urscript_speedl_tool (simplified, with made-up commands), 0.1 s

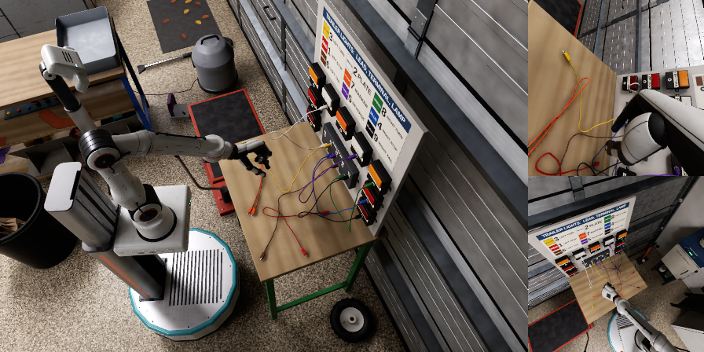R -73 1367 891, 56 77 -32, 40 8 91, 8, tips 21 45 177, 22 88 178, 9 61 105, -14 57 94, -30 56 84. Base. Camera 1564, -5 85 53, 100 5 0

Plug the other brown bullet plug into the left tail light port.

speedl(in_tool([-0.010, -0.127, 0.074, 0.50, 0.02, 0.48]), a=5)
rq_move(239)
set_thumb([0.000, 0.000, 0.000])
set_index([0.000, 0.000, 0.000])
set_middle([0.000, 0.000, 0.000])
set_ring([0.000, 0.000, 0.000])
set_little([0.000, 0.000, 0.000])
set_base([0.000, 0.000, 0.00])
